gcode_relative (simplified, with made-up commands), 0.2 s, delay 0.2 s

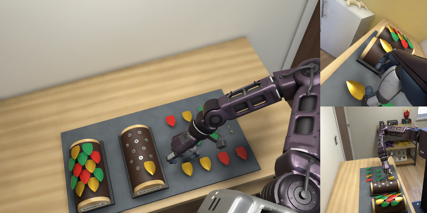R 362 -145 67, -12 13 -98, 43 90 7, 26, tips 13 13 91, 13 66 92, 5 36 62, -8 33 54, -18 34 48. Base. Camera 70 112 961, 46 -32 -83, -66 -75 -8

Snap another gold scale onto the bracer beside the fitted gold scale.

G91 G1 X-0.4 Y-0.1 Z-2.9 A0.0 B0.0 C0.0 S26.2
